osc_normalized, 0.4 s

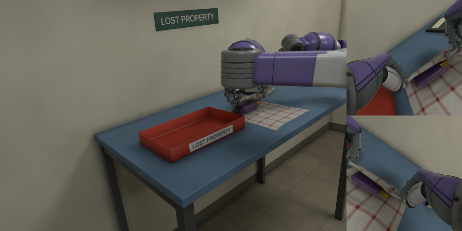R 596 -95 71, 0 8 -100, 100 9 1, 0, tips 15 46 121, 21 54 124, 4 56 124, -12 52 122. L 591 89 72, 0 -9 -100, -100 8 -1, 0, tips 16 -44 122, 21 -57 125, 4 -55 124, -13 -51 122. Base. Camera -60 854 381, 78 -52 -33, -59 -80 -12

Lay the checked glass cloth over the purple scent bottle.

[-0.081, -0.001, -0.099, 0.031, -0.003, -0.003, 1.00, -0.009, -0.083, 0.030, 0.003, 0.048, 0.020, -0.002, 0.026, 0.012, 0.000, 0.029, 0.000, -0.078, 0.001, -0.105, -0.023, 0.006, 0.002, 1.00, -0.006, 0.079, 0.032, 0.005, -0.051, 0.019, -0.001, -0.020, 0.008, 0.000, -0.038, 0.000, 0.000, 0.000, 0.000]
